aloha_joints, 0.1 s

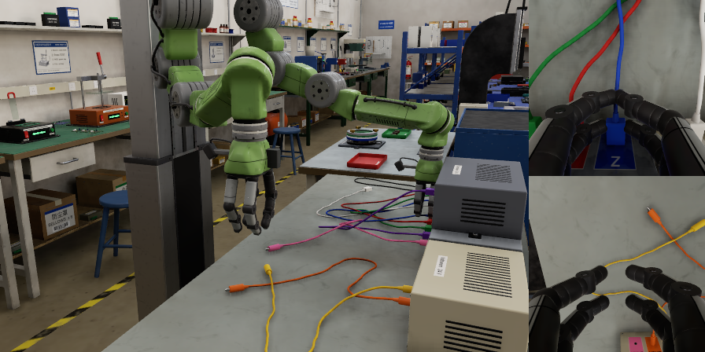R joints 41 -32 84 58 56 -143 -75, 360 -438 190, 0 0 -100, 0 100 0, 18, tips 18 -17 147, 18 17 147, -18 17 147, -18 -17 147. L joints -4 17 41 25 33 -102 -55, 588 156 50, -2 -1 -100, 1 100 -1, 0, tips 18 3 146, 18 -6 145, -18 -16 146, -18 15 146. Torso joints 801. Base. Camera 723 -1170 487, -40 88 -25, 91 41 -2
[-0.074, 0.305, 0.724, 0.434, 0.569, -1.788, -0.952, 0.00, 0.018, 0.003, 0.146, 0.018, -0.006, 0.145, -0.018, -0.016, 0.146, -0.018, 0.015, 0.146, 0.712, -0.551, 1.469, 1.008, 0.972, -2.488, -1.312, 0.14, 0.018, -0.017, 0.147, 0.018, 0.017, 0.147, -0.018, 0.017, 0.147, -0.018, -0.017, 0.147, 0.801, 0.000, 0.000, 0.000]

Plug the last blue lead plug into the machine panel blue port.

[-0.075, 0.304, 0.727, 0.435, 0.571, -1.790, -0.951, 0.00, 0.018, -0.014, 0.133, 0.018, 0.021, 0.127, -0.018, 0.015, 0.128, -0.018, -0.016, 0.128, 0.713, -0.551, 1.469, 1.009, 0.972, -2.488, -1.313, 0.14, 0.019, -0.017, 0.147, 0.018, 0.018, 0.147, -0.018, 0.017, 0.147, -0.018, -0.017, 0.147, 0.801, 0.000, 0.000, 0.000]
